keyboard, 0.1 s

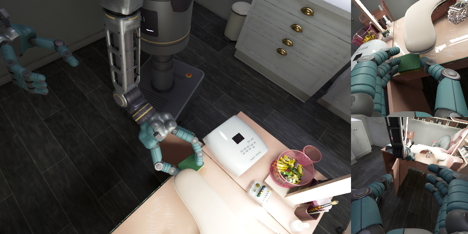R -403 527 498, 82 34 -47, -45 -13 -88, 115, tips 0 -73 232, 37 70 234, 0 70 234, -37 70 234. L 80 733 235, 66 48 -58, -75 38 -54, 61, tips 0 48 232, 37 -42 235, 0 -42 235, -37 -47 235. Camera 1534, 4 85 52, 100 -5 0

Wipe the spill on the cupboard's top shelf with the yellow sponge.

R> d1 x1 L> a4 r4 w11 x1
